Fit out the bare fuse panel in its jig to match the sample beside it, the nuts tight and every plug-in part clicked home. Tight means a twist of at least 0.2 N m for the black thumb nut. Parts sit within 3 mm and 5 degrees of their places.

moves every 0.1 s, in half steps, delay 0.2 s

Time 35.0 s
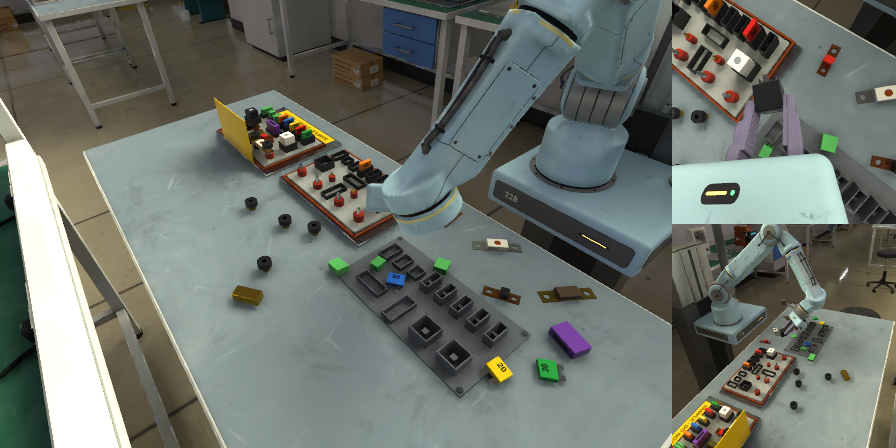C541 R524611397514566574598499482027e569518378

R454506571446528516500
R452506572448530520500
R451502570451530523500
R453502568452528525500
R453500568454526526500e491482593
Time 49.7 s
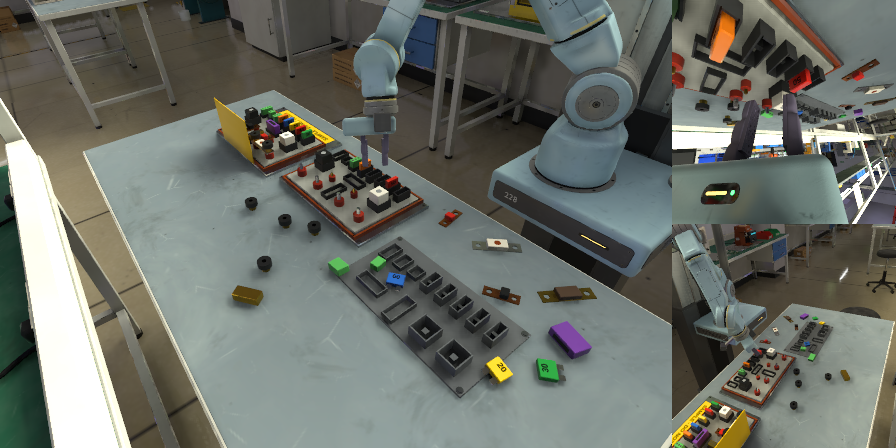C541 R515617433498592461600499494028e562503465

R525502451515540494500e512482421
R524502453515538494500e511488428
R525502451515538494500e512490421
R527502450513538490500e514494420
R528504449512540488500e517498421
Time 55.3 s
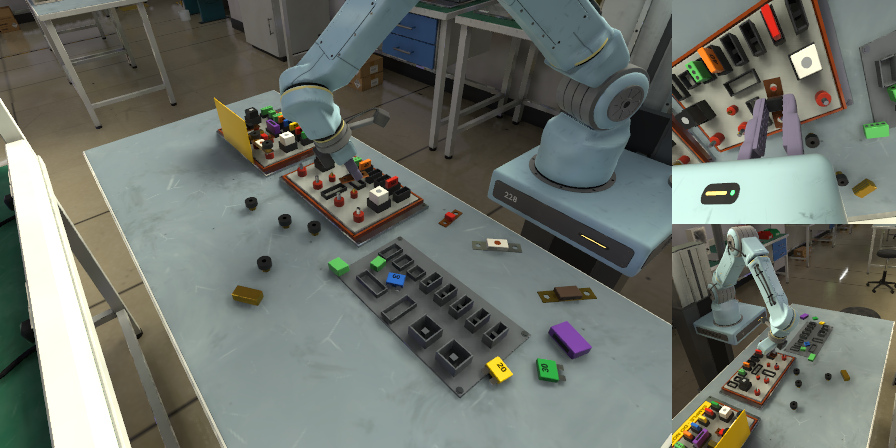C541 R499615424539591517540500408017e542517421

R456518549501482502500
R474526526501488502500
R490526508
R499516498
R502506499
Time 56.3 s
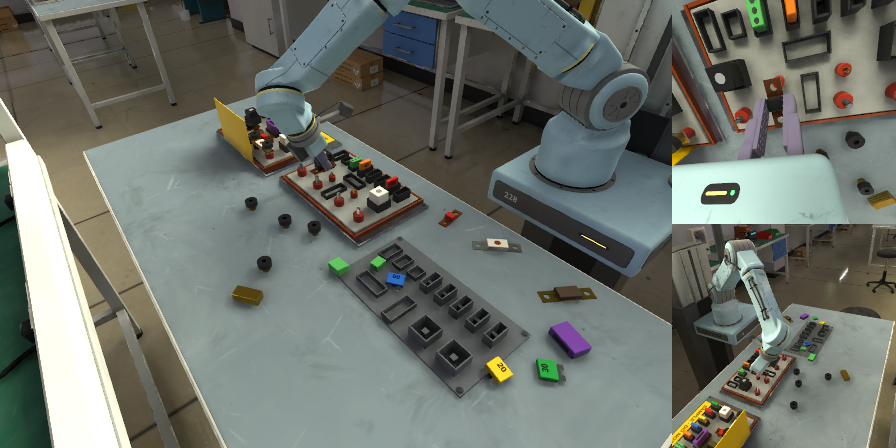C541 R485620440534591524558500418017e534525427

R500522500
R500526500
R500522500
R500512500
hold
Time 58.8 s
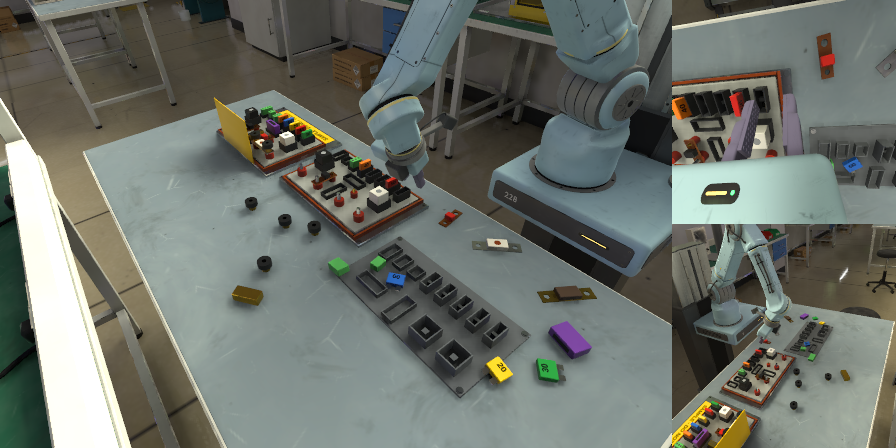C541 R533618416532590528566499425029e558504416

R563532469
R533536482499498498500
R511532495
R500518500
R500506500
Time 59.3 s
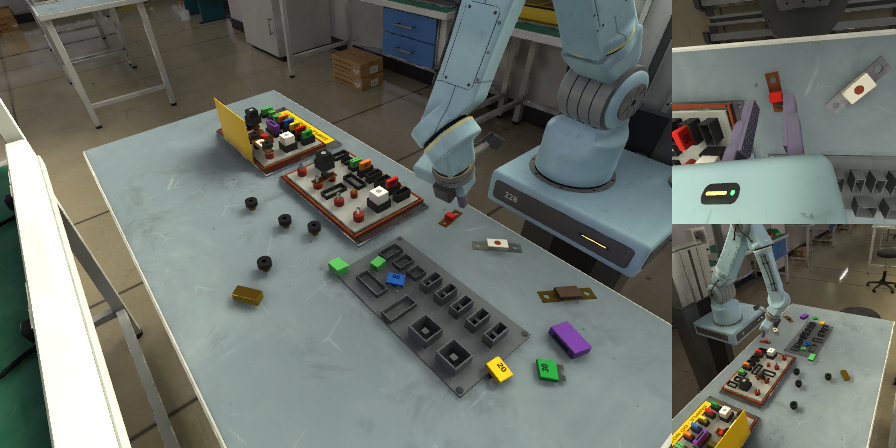C541 R550625408531591529569499428029e563503409

hold
hold
R498510501501500502500
R496522502
R496528502501502502500
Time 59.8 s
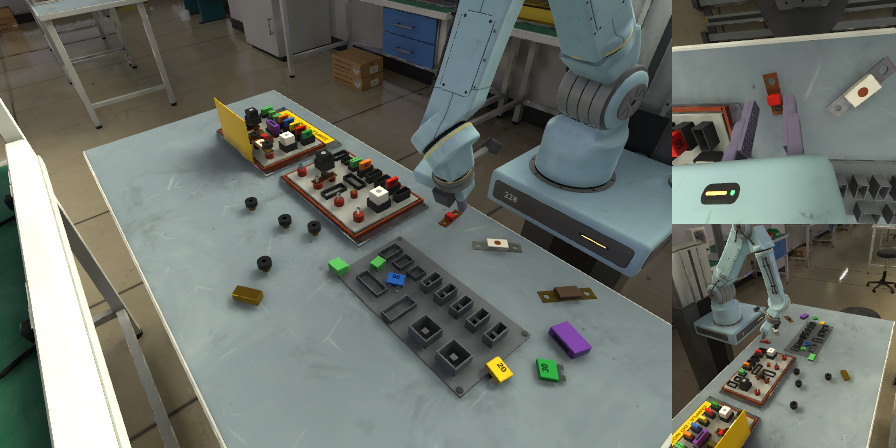C541 R550627408531591528569499428029e561505408

R497526503
R498524501
R498520501500500500471
R497510503
R496502506
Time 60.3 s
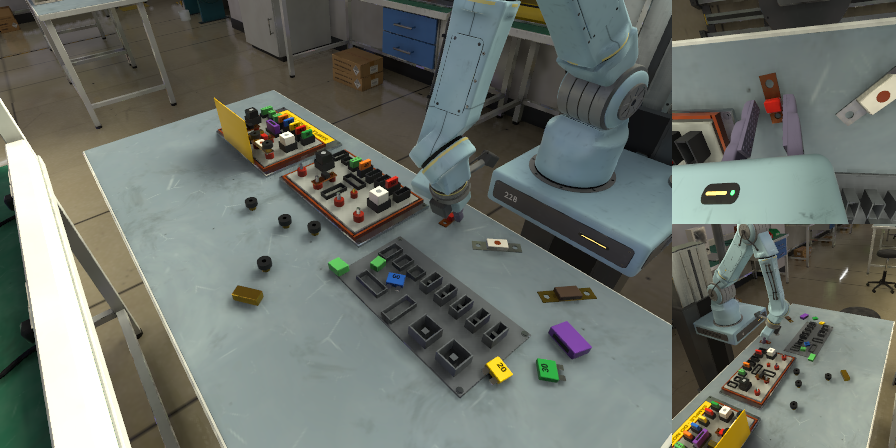C541 R549634409531591529568500427029e557509405

hold
hold
hold
R500482500
R500462500
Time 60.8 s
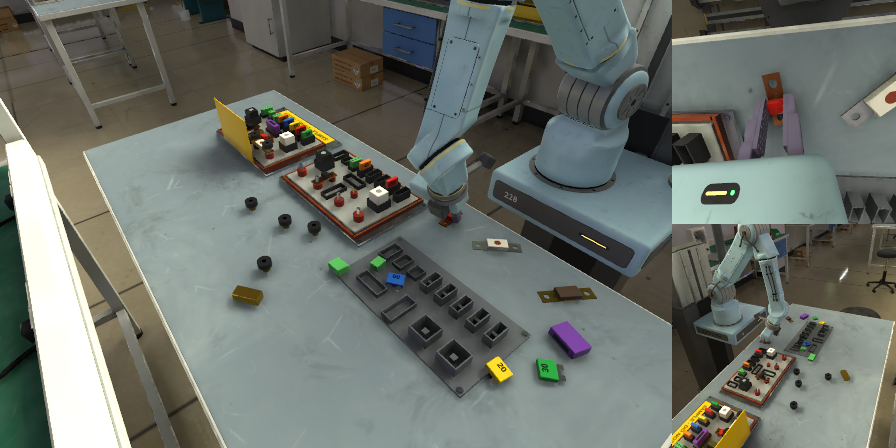C541 R548635410531591529568500427017e555510405

R498448501500506500500
R492446501500514500500
R481454506500540500500
R467468509499568498500
R457482512499582498500
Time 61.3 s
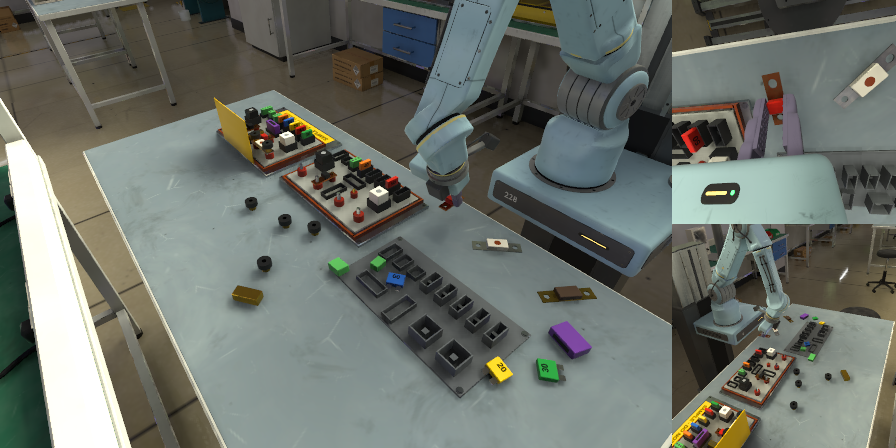C541 R547623410532591526562500421017e562503410

R454490510499584498500
R454492510500586500500
R453494511500588500500
R453494511498586501500
R450494510498586501500
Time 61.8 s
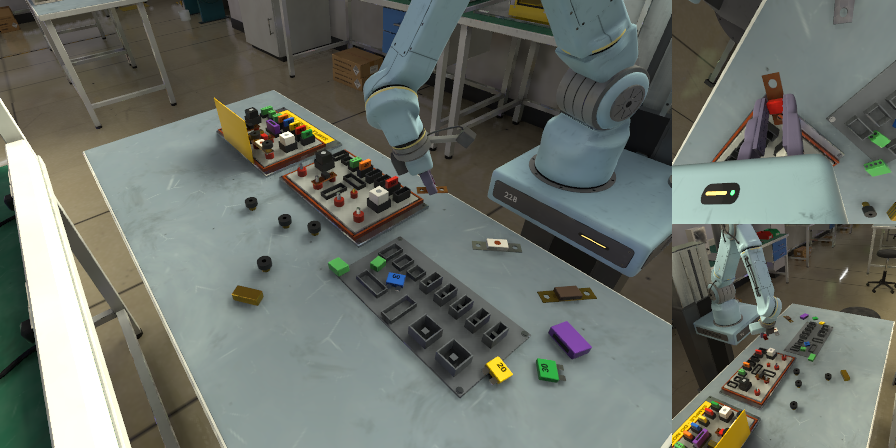C541 R535619413542591495487500401017e558503420

R449494513498586501500
R447494514500586500500
R447492514500586500500
R449492513499584503500
R448494515499584503500
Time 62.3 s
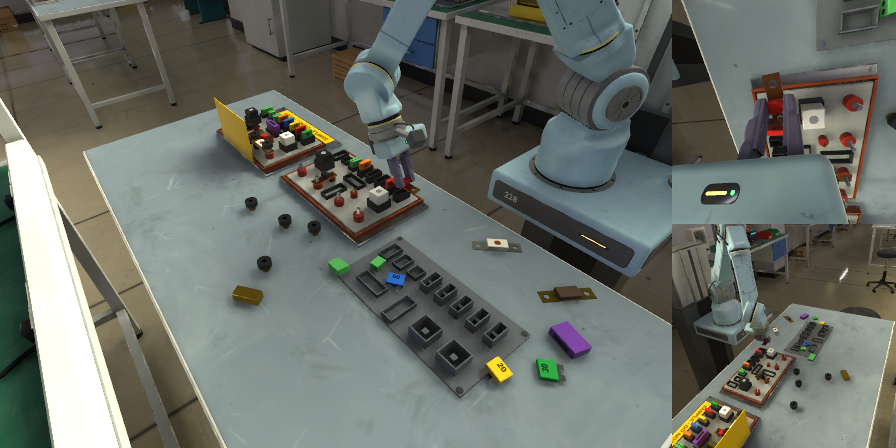C541 R521617416524591466418500443017e555504427

R446494516500586500500
R446492516500586500500
R447492518501586502500
R448494520501586502500
R450498521501584502500
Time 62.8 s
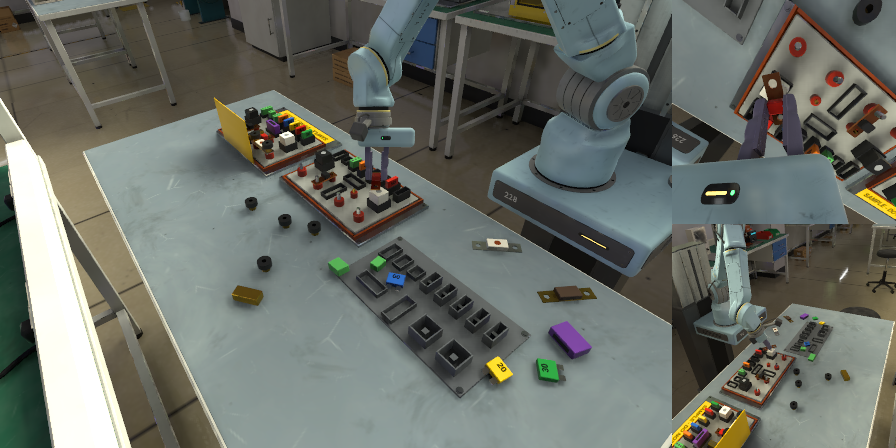C541 R506615421491591459402500522017e557503427

R456506519501574502500
R463514516500562500500
R478522509500538500500
R493526503
R500518500501502502500
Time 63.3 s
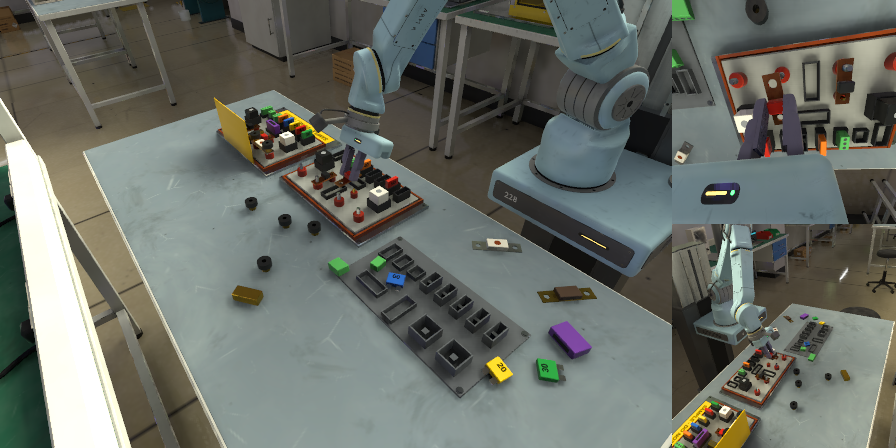C541 R494617426467591474439500579017e557504420

hold
hold
hold
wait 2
R499504498499502498500
R497510499
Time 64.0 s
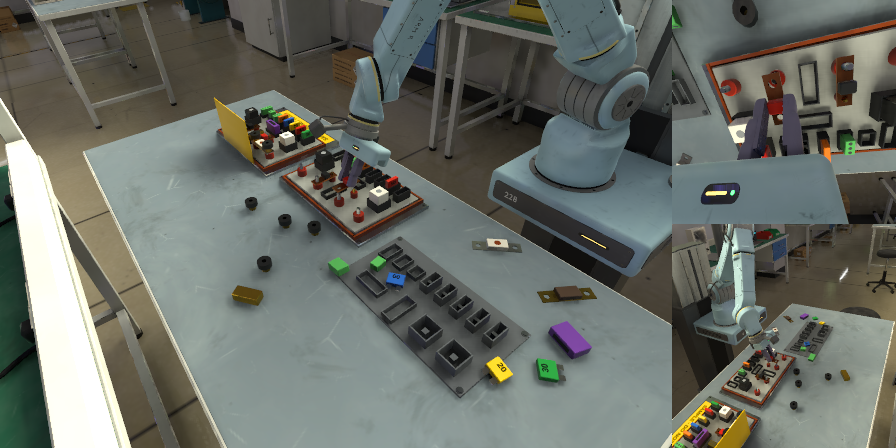C541 R493620426465590476441499581017e554506420

R497518499
R500522500500502500500
R501524502
R501522502500500500500
R500514500
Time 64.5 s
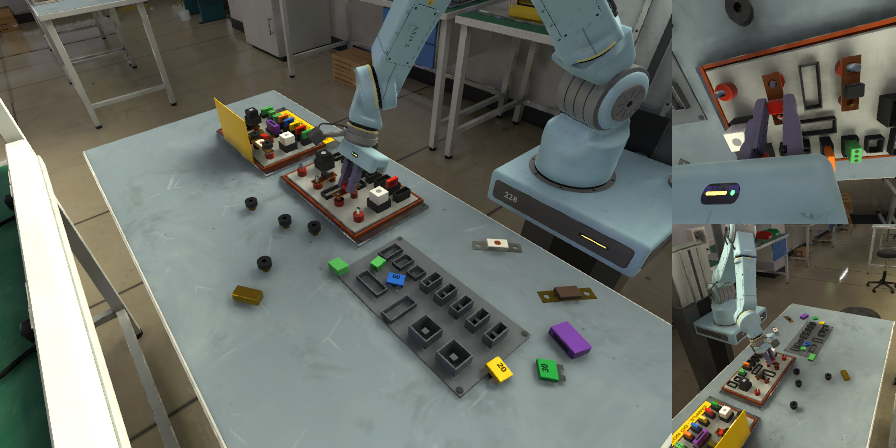C541 R493624426465591476442500582017e552508419

hold
hold
R500500500500500500512
hold
R497498503
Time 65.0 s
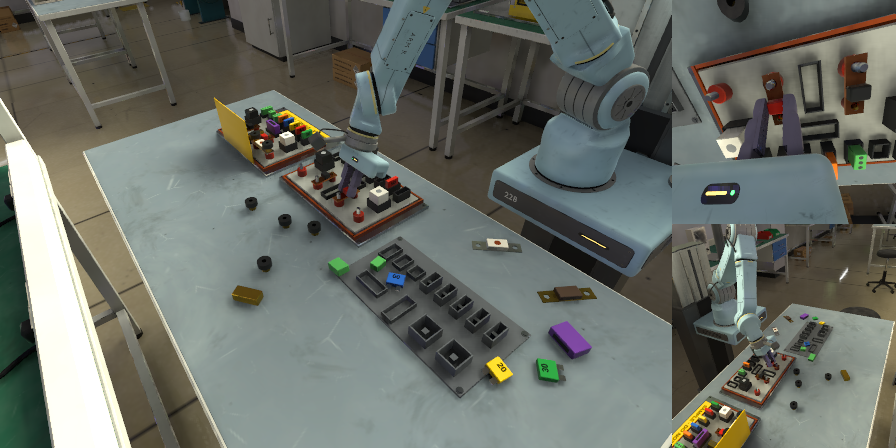C541 R493626426466591476442500582017e550510419

R496496506
R495482504
R501466497500498500500
R513456479499488503500
R522456460497476503500
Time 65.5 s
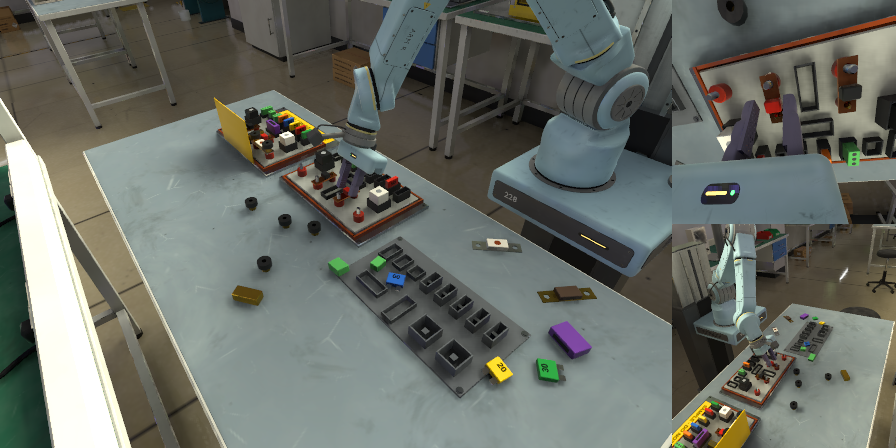C541 R492623427466591476442500582029e550509419

R536472437495462504500
R548492417495450504500
R554504408493444505500
R556506405491442504507
R556508407491442504500
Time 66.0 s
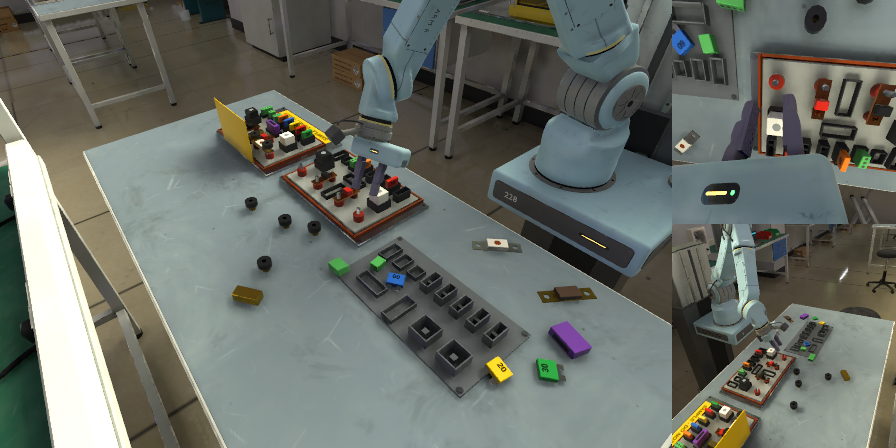C541 R502616410473588462418500558029e559502420

R557508404490442502500
R558508406489442500500
R557508409489444500500
R559510408489444500500
R559508408490442498500
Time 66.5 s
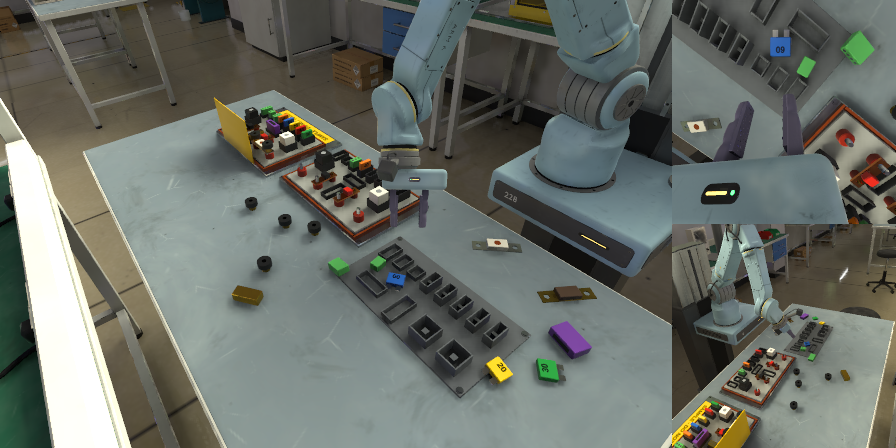C541 R518618385496584445400500506036e559503416

R559508408490442498500
R558508411490444498500
R559508412491442495500
R559508412493442494500
R557508413492444492500
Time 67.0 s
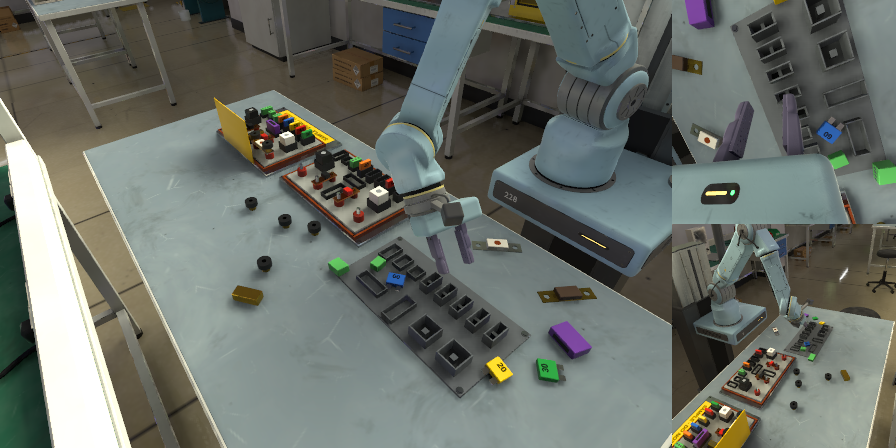C541 R534620359529578445412500453036e556509407

R558508415492444492500
R558508415492442492500
R558508415494444492500
R552510422497448493500
R544514434497456493500
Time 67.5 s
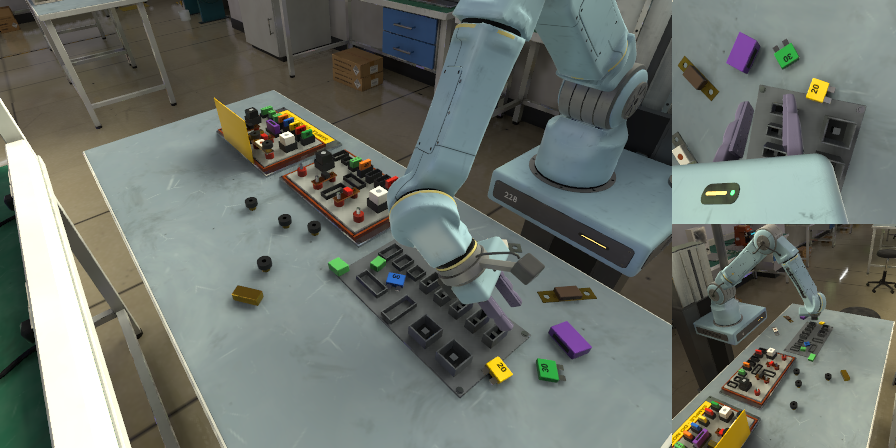C541 R550623335560572465450500414036e554519391

R530520457498470494500
R514524481499486498500
R506514493
hold
hold
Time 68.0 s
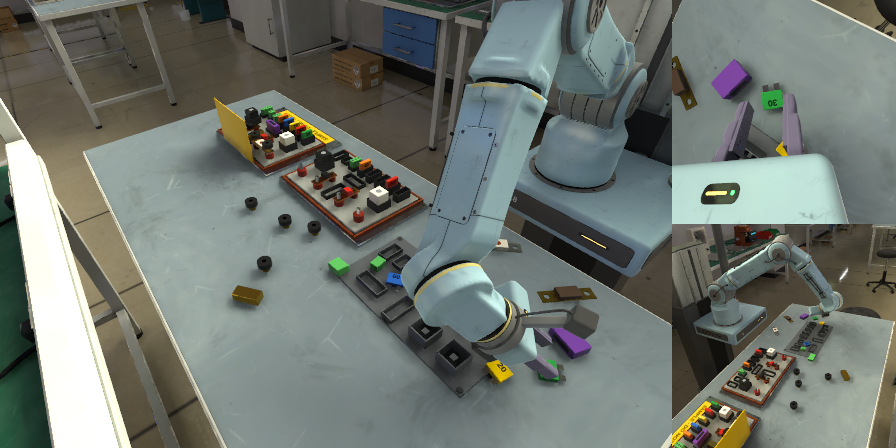C541 R559627323571568484477500403036e553532378

hold
R500514504
R500528506
R500532504499498498500
R501526502497498499464
R501514502
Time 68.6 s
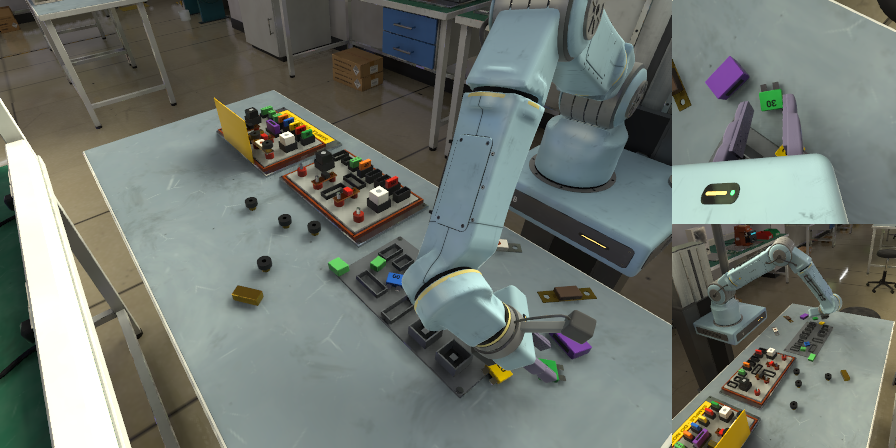C541 R559631323571568483477500403036e552534377

R502504504
hold
hold
hold
R500484500
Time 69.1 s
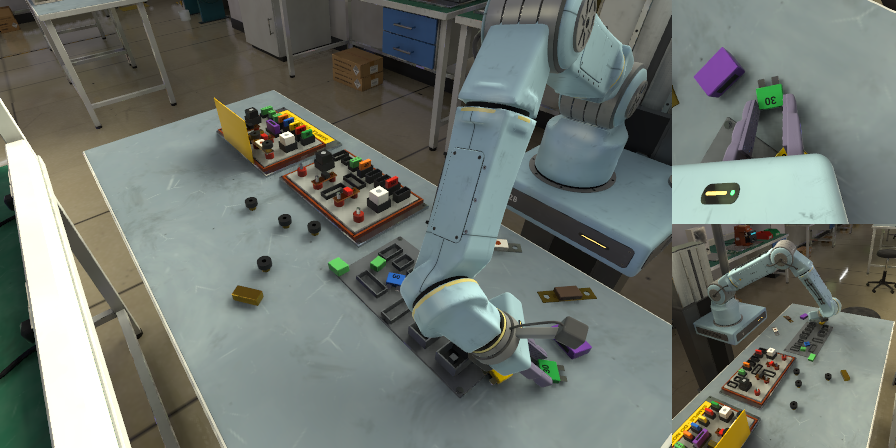C541 R559634324572568483478499403028e551536377

R500464504501502502500
R493452520504506509500
R482456540506510519500
R471468566509514531500
R462484590513520542500
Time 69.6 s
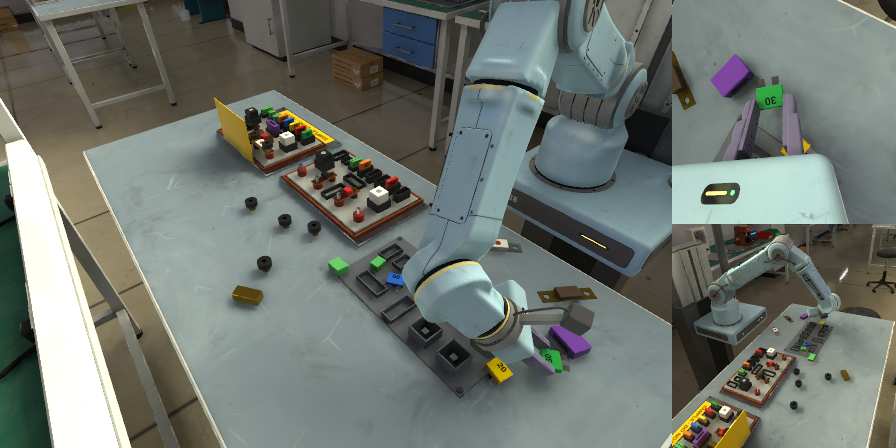C541 R558628326569570482475500403028e554530379

R458492600517522545500
R456492601519524546500
R455492604521524545500
R456490603523522545500
R457492605525522544500
